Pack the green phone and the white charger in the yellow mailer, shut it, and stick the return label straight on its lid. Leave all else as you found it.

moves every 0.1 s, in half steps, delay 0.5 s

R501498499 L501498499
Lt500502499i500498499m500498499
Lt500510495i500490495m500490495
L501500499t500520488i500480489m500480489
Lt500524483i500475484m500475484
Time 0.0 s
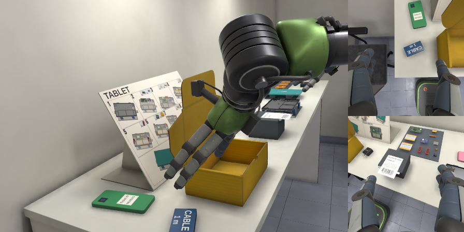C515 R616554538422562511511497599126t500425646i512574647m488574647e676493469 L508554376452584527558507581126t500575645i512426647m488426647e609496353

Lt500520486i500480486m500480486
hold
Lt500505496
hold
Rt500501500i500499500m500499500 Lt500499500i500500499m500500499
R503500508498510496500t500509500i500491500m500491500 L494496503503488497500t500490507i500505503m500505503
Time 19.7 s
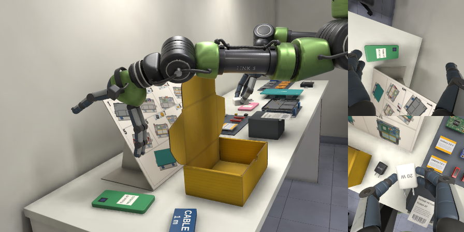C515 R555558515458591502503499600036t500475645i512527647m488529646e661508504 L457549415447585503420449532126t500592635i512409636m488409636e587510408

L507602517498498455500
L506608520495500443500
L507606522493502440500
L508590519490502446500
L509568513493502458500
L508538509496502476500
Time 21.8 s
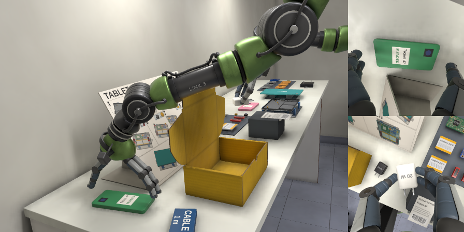C515 R555558515458591502503499600036t500475645i512527647m488529646e661508504 L460593421499600496406500534126t500592635i512409636m488409636e555499411

Lt500495504i500504503m500504503
Lt500494504i500505504m500505504
Lt500494504
Lt500494504i500505503m500505503
Lt500495503i500505503m500505503
Lt500496503i500505503m500505503
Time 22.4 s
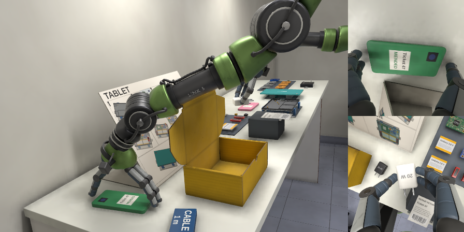C515 R555558515458591502503499600036t500475645i512527647m488529646e661508503 L460596421499600496406500534126t500592635i512409636m488409636e554498411

Lt500495503i500504503m500504503
Lt500501500i500503503m500503503
Lt500499501i500499500m500499500
Lt500493503i500504502m500504502
Lt500485506i500508503m500509503
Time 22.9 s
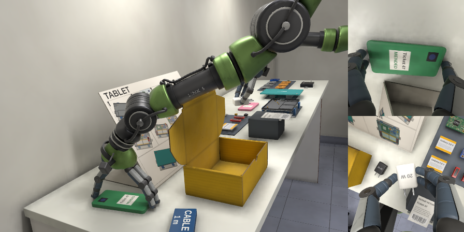C515 R555558515458591502503499600036t500475645i512527647m488529646e661508503 L460596421499600496406500534126t500583641i512417641m488417641e554498411

Lt500481507i500513505m500513505
L503498498i500513505m500514505
L503494498t500482507i500515506m500515506
L503486498
L502468499500502500500
L505446494502504503500
L524434471503512512500
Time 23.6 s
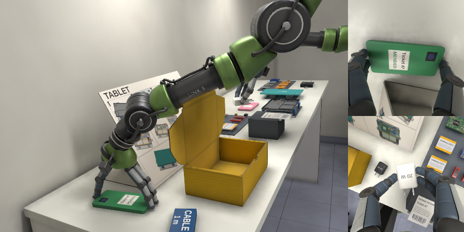C515 R555558515458591502503499600036t500475645i512527647m488529646e661508504 L460595421498600496406500534126t500580643i512418642m488418642e554499411

L548432446504522519500
L567442425501532523500
L578450415498536526500
L583460412493540524500
Rt500509498i500487496 L587466414487544523500t500483506i500515506m500515506
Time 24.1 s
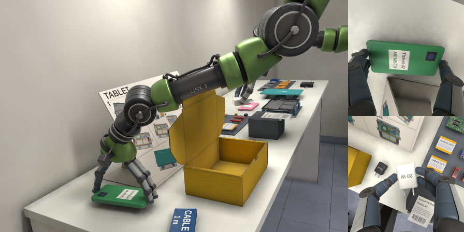C515 R555558515458591502503499600036t500475645i512527647m488529646e661508503 L461588419496600498407497537126t500580643i512419643m488419642e561502410

L591470421483546521500
L598470431482550520500
L606470447481554515500
L612470465478560510500
L612472501478562503500
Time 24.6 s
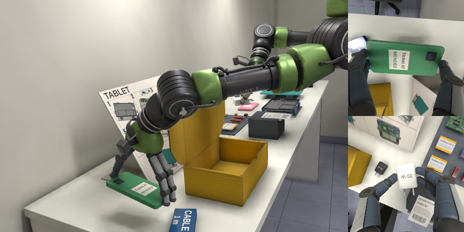C515 R555558514458591502503499600036t500475645i512527646m488529646e661508504 L478577401477597499423483561126t500580643i512419643m488419642e588510406

L609476535481564496500
L597482567485562489500
L585486585487558485500
L572492598488554482500t500484506i500516506m500516506
L567496605489552481500
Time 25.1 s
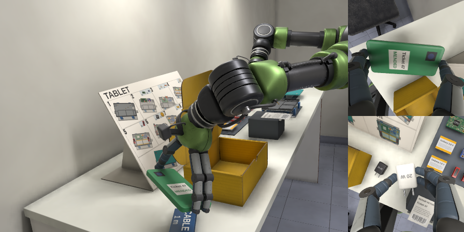C515 R555558515458591502503499600036t500475645i512526646m488528646e661508504 L501571390465594498458487590126t500580643i512419643m488419642e606510411

L562498608491552480500
L558502610494554480500
L556504610495554482500
L555508608495554482500
L547508594494548485500
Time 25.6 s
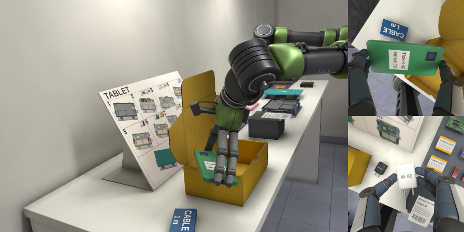C515 R555558515458591502503499600036t500475645i512526646m488528646e661508504 L520568409474597502501499600126t500580643i512419643m488419642e617509413

L536508574497538488500
L521504544497524492500
L509502520
hold
Lt500485505m500517506
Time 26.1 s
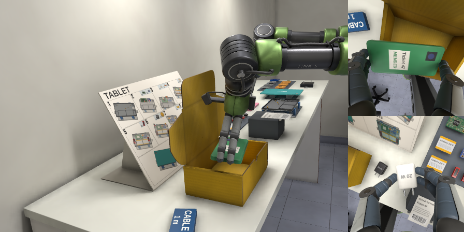C515 R555558515458591502503499600036t500475645i512526646m488528646e661508504 L533569433489599504541501591126t500580643i512419643m488419642e617509406

hold
hold
hold
hold
L500500500
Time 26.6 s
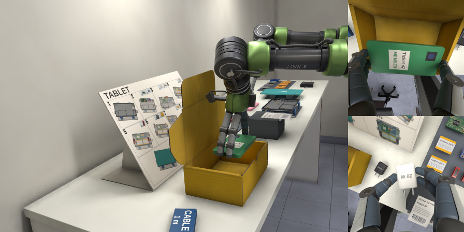C515 R555558515458591502503499600036t500475645i512526646m488528646e661508504 L535570438493600504550501586126t500580643i512419643m488419643e615509405

hold
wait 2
L500526500
L498558501
L498584501
L497590502
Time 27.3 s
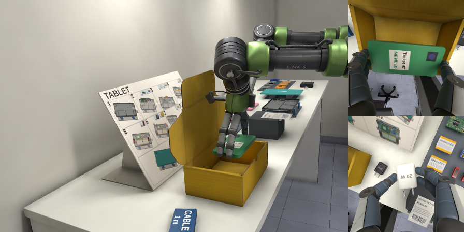C515 R555558515458591502503499600036t500475645i512526646m488528646e661508504 L535570439493600504550501587126t500581642i512420643m488420643e615509405

L498582501
L500568500501500502500t500483507i500514505m500515506
L500550500
L502536499
L502520499
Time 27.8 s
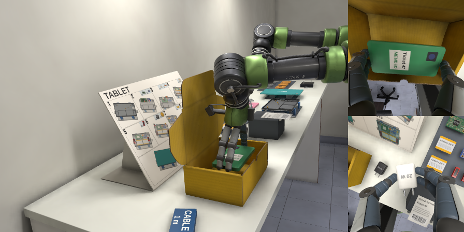C515 R555558515458591502503499600036t500475645i512526646m488528646e661508504 L534585439493600504550500587126t500581642i512420643m488420643e612510406

hold
hold
hold
L503502501t500491504i500506503m500507503
Lt500501500i500500501m500500501
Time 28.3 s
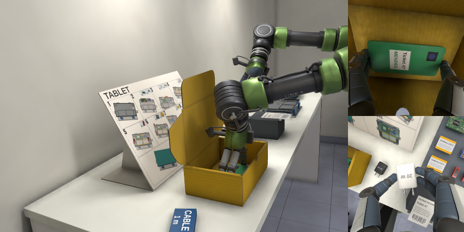C515 R555558515458591502503499600036t500475645i512526646m488528646e661508504 L534595439492600504550500587126t500582642i512420643m488420643e609510406

Lt500502499i500499499m500499499
L502502499t500503498i500498498m500498498
Lt500503497i500497497m500497497
Lt500505496i500494496m500494496
Li500494496m500494496
Lm500496498
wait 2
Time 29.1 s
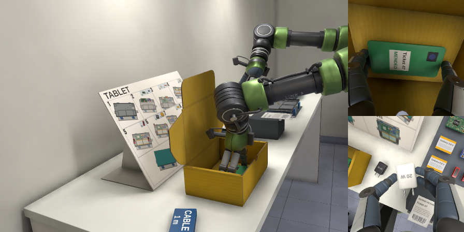C515 R555558515458591502503499600036t500475645i512526646m488528646e661508504 L534595439492600504550500587126t500585640i512418641m488417641e609510406

R495500496 L502482499
R483504490498500501500 L502454499
R475504485497500499500 L504422499
R473504485 L506402498
R480502489 L506392498501504504500
R491502494498498501500 L502388496500510514500
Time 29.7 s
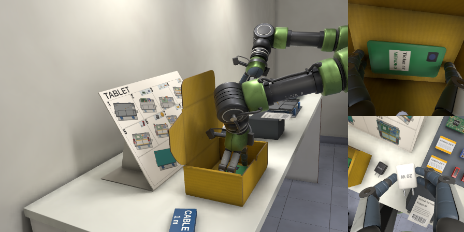C515 R555558515458591502503499600036t500475645i512526646m488528646e661508504 L534594439492600504550500587126t500589637i512412638m488412638e609510406

L493388493498520526500
R502498499 L478388489498530536500
R502498499 L464392476497532538500
L453400460502526535500
L453416452504514527500
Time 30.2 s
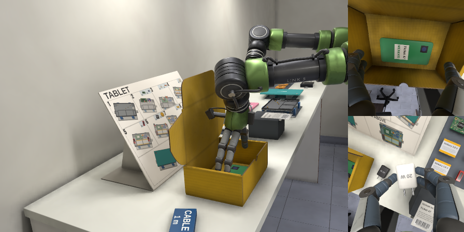C515 R550559512458591501503500600036t500475645i512526646m488528646e657509506 L534576439490599504551501586126t500589637i512412638m488412638e616509405

L457434454506502520500
L470456467505494514500
L485476481
hold
hold
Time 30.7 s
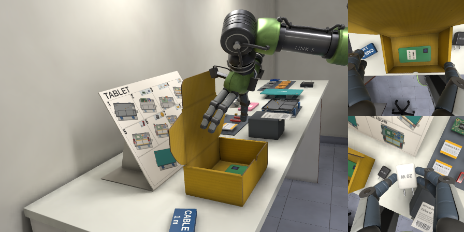C515 R550559512458591500502501600036t500475645i512526646m488528646e657509506 L527552434466594509565516574126t500589637i512412638m488412638e618509406

hold
hold
B496505498
Rt500511497i500489497m500497500 B490513495
B482523492
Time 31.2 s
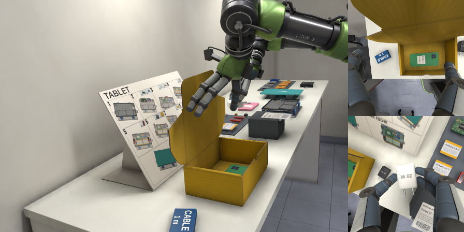C515 R550559512458591500502501600036t500475645i512526646m488528646e657509506 L521544428459591510562519576126t500589637i512412638m488412638e617509408

B476532489
B470540487
B465546485
B462550483
B461552481
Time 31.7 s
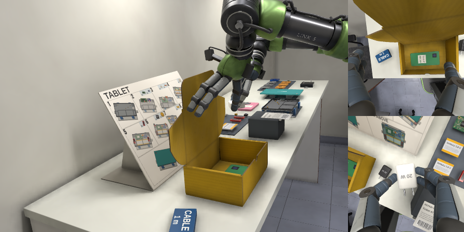C515 R552560508458591500503502600036t500475645i512527646m488529646e660509499 L522545425459591510563520575126t500589637i512412638m488412638e619509402

B461552481
B462551483
B465548484
B468542485
B473535487
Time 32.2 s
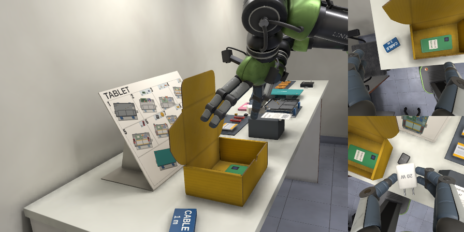C515 R564559482458591503509501600036t500475645i512527646m488529646e670509468 L529544400460591513567519571126t500589637i512412638m488412638e624509373

B479528491
B486519494
B493509497
hold
hold
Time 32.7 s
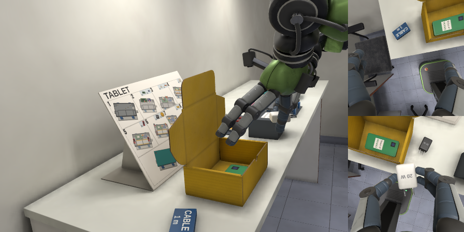C515 R573559456458591506515500599036t500475645i512527646m488529646e679509437 L534544377461591516572519567126t500589637i512412638m488412638e627509345

hold
hold
Ri500488497m500495499
hold
hold
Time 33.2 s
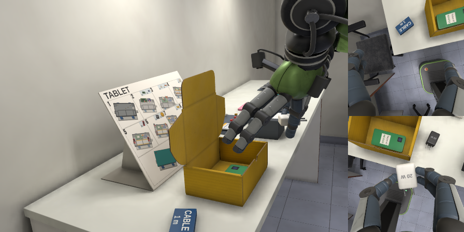C515 R575559451458591506516501599036t500475645i512527646m488529646e680509430 L535544373461591516572519566126t500589637i512412638m488412638e627509338

hold
hold
R475502493497502503500 L478504520497510503500t500494504i500506504m500508505
R445504485494506503500 L452508536493522507500t500488508i500512508m500514509
R416508477493510504500 L427514554487534509500i500512508m500514508
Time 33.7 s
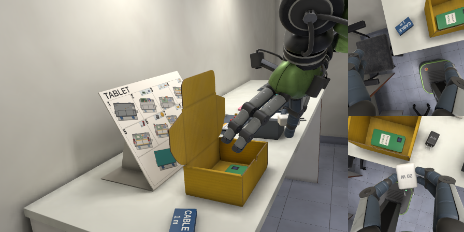C515 R575559451458591506516501599036t500475645i512527646m488529646e680509430 L535544372461591516572519566126t500589637i512412638m488412638e627509339

R399508473493514504500t500511497 L414518563484542512500t500489506i500512506m500514505
R392512471493520504500t500513496i500486496m500494498 L408518568485550516500t500487503i500513503m500515502
R392514471494526503500t500514496i500485496m500492498 L408516571488554519500t500487501i500513501m500512500
R397520467500532500500t500515495 L409512570496558517500t500488500i500512501m500511500
R404526463507536499500 L409510567505558514500t500489500i500512500m500511500
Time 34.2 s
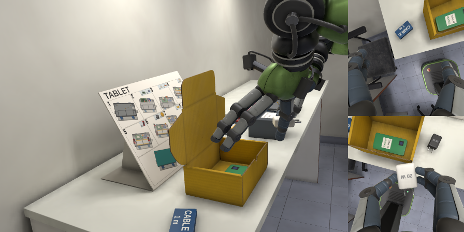C515 R565560449457590505520504598036t500475645i512527646m488529646e675510433 L526546379460590517580526554126t500579644i512422644m488424646e618510339

R422528466511532498500 L409508567511560509500t500489500i500512500m500512500
R442526469511526498500 L412508564515558505500t500489500i500511500m500512500
R467516482 L424506556515550502500t500489500i500512500m500511500
L443504544513540499500t500489500i500512500m500512500
R501500499500502500500t500512497i500486496m500494499 L468500527508524500500t500489500i500512500m500512500
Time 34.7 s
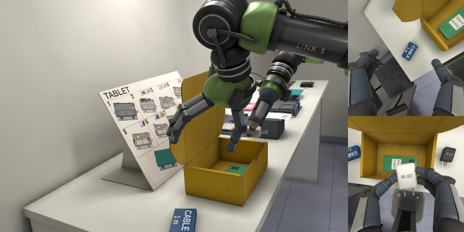C515 R541565442459590515542504591035t500476645i512527646m488528646e658510438 L504550396459586531591538515102t500561646i512440647m488443647e594509347

Rt500509498i500488497m500496500 Lt500489500i500512500m500512500
Lt500489500i500512500m500512500
Rm500496499 Lt500488500i500512500m500512500
Rt500510497 Lt500488500i500512500m500512500
Lt500488500i500511500m500505500
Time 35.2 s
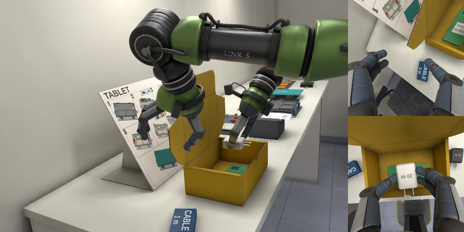C515 R535568439462590522550500587035t500476645i512527646m488528646e651510438 L490552406471582550592539490072t500546646i512456647m488458647e573502353

L501500501t500494500i500505500m500505500
R500498500 Li500501500m500501500
Lt500495498i500503499m500506499
Lt500498500i500502500m500502500
Lt500494499i500504499m500504499
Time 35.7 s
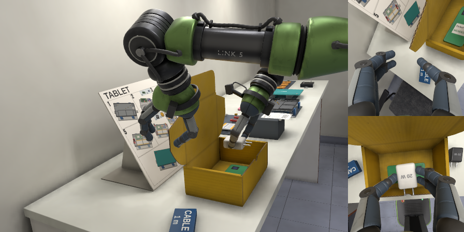C515 R535568439462590522550500587036t500475645i512527646m488529646e651510438 L490551407471581551591539489039t500529646i512473647m488474647e573502353

Lt500491497i500507498m500506498
Lt500501500i500501500m500499500
R501498501 Lt500503501i500499501
R501512501
R497538503
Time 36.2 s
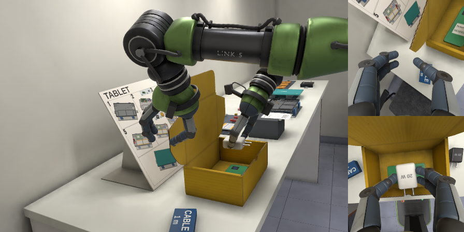C515 R535568439462590522550500587036t500475645i512527646m488529646e651510438 L490552407471581551591539489029t500524645i512477646m488478646e573502353

R494564503
R493578504
R493578504t500512497i500487497m500494499
R496566504t500513496i500486496m500493498
R496550504t500515495i500484495m500491498
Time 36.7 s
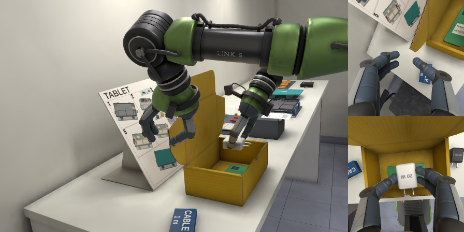C515 R534571439462590522550500587036t500475645i512527646m488529646e650509438 L490552407471581551591539489029t500523645i512478647m488477646e573502353

R500536503
R500524503t500510497i500488497m500496499
hold
hold
Rt500511497i500487496m500494499
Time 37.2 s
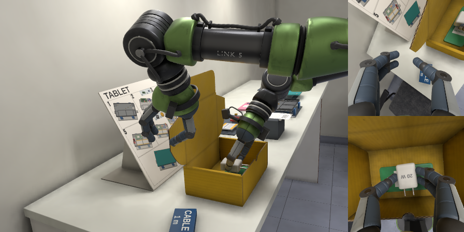C515 R532587440462590522550500587035t500476645i512527646m488528646e644508438 L490552407471581551591539489029t500524646i512478647m488477646e573502353

Rt500513496i500485496m500493499
Rt500515496i500484496m500492499
Rt500507498i500492498m500496499
Rt500499500i500500501m500500501
Rt500498500i500502500m500502500
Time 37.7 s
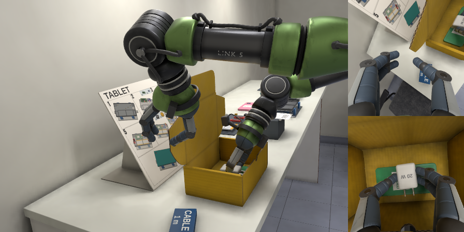C515 R532590440462590522550500587035t500476645i512527646m488528646e642508439 L490552407471581551591539489029t500524646i512478647m488477646e573502353

Rt500497500i500503500m500503500
Rt500497500i500504500m500505500
Rt500492500i500506500m500508501
Ri500504500m500510501
Rm500511502
Rm500511502
Rm500510502
R507486499m500510501
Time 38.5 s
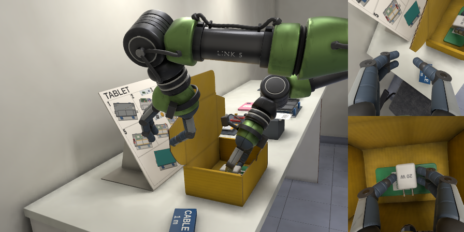C515 R532590440462590522550500587043t500471645i512531647m488530645e642508439 L490552407471581551591539489029t500524646i512478647m488477646e573502353

R510456496m500509501
R513422496499498501500m500502500
R514396498499496501500m500493500
R525396518501482501500m500490500
R536410551504460502500
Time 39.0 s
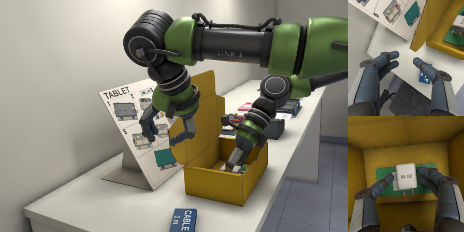C515 R532589440462590522550500587055t500465645i512534646m488540647e643508439 L490552407471581551591539489029t500524646i512478647m488477646e573502353

R545434584510442502500
R548454605517436501500
R548468614525436501500
R546474618531438501500
R539472619534440501500
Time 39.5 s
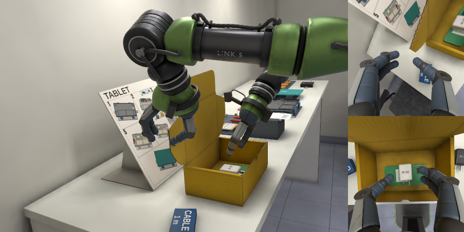C515 R537568445458589517536499593052t500465645i512534646m488535647e651510439 L490551407471581551591539489029t500524646i512478647m488477646e573502353

R532470620535440500500
R513464618534438501500
R491460614528434504500
R470460598521438505500
R459466576513446505500
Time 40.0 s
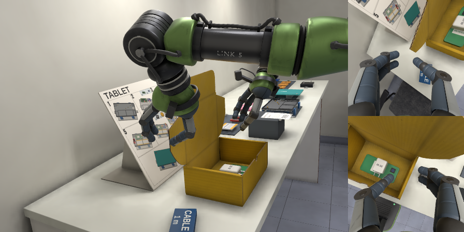C515 R546561470450586513489479597052t500465645i512534646m488534647e651509443 L490551407471581551591539489029t500524646i512478647m488477646e573502353

R464476549507462505500
hold
R494492505
R501496499
R501496499500500500500
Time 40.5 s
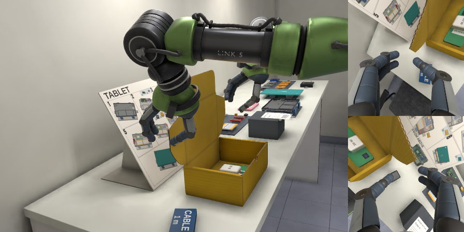C515 R542553492443582502449462577052t500465645i512534646m488534647e638505455 L490552407471581551591539489029t500524646i512478647m488477646e573502353

hold
R496500493t500508500i500492500m500491499 L505500509
R487502477t500502500i500498500m500498499 L515500522
R482502462t500507499i500494499m500494499 L524500535
R479502457t500505500i500495500m500495500 L528500539
